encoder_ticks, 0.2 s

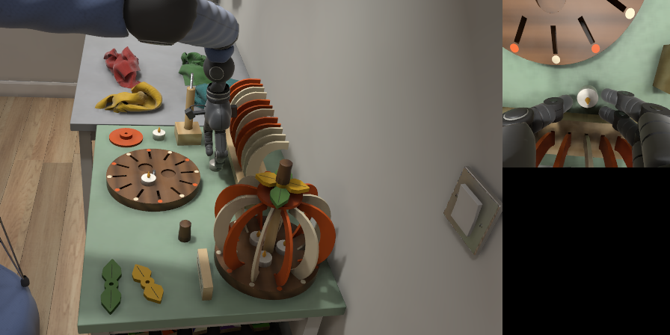R joints 95 18 -115 91 -65 0 71, 810 -17 44, 8 0 -100, -4 100 0, 41, tips 0 -32 176, 15 32 178, -15 31 177. Torso joints 694. Base. Camera 580 -1170 830, 23 79 -57, 97 -19 13
3129,2252,741,3083,1307,2047,2854,41,0,-32,176,15,32,178,-15,31,177,694,0,0,2048

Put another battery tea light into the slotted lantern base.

3117,2250,738,3077,1314,2038,2850,38,0,-32,176,15,31,178,-15,30,177,694,0,0,2048
